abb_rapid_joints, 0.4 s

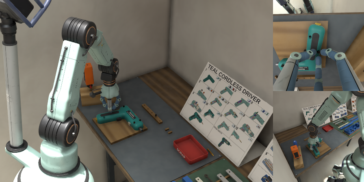R joints -14 14 124 -4 33 -22, 358 95 64, 0 0 -100, 78 63 0, 15, tips 0 -16 147, 13 8 147, -13 8 147. Torso joints 256. Base. Camera -714 -932 1263, 63 50 -59, 63 -78 0
MoveAbsJ [-14.1,14.3,124.4,-3.8,32.6,-21.5], vmax, fine, tool0;
g_MoveTo 14.5;
Set_thumb [0.0,-15.5,146.7];
Set_index [13.0,7.7,146.6];
Set_middle [-13.0,7.8,146.9];
Set_torso [255.7];
Set_base [0.0,0.0,0.0];

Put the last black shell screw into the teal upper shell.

MoveAbsJ [-13.7,12.8,123.7,-3.4,34.8,-22.3], vmax, fine, tool0;
g_MoveTo 14.4;
Set_thumb [0.0,-15.6,146.0];
Set_index [12.8,7.9,146.4];
Set_middle [-13.1,8.1,146.9];
